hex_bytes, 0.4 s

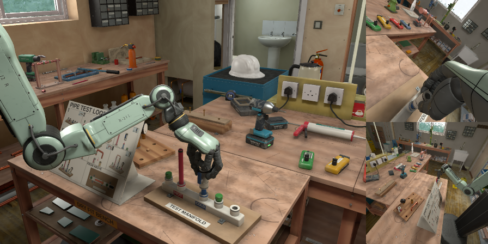R 57 506 862, 1 100 0, 92 -1 -40, 18, tips 21 36 148, 31 73 150, 9 73 149, -13 52 68. Base. Camera 1516, -1 37 93, 100 2 0

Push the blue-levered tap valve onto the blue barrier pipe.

7F67FA847800800800F977EE7FD7F5800800800800800800800800800800800800
